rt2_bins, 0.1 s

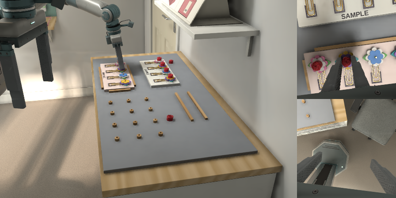R 395 -197 311, 0 0 -100, 0 -100 0, 128. L 398 610 56, 14 6 -99, 34 -94 -1, 24. Base. Camera 753 -792 616, -14 88 -46, 99 15 -1

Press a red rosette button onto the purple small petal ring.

0 128 128 128 128 128 128 0 128 128 128 128 128 128 238 128 128 128
